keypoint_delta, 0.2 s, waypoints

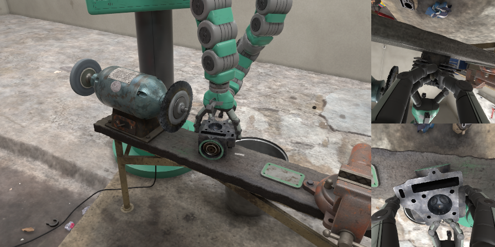R 101 547 825, 2 100 -1, -92 2 40, 121, tips 0 -70 146, 12 66 147, -12 70 146. L 116 582 914, -26 26 -93, 96 14 -23, 0, tips 0 7 146, 12 0 144, -12 -9 146. Camera 1059, 0 53 85, 100 0 0

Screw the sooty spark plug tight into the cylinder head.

R500499501488499506513500492t500526505i500478503m500477504 L504500498497482496502519505t500481489i500505497m500514494
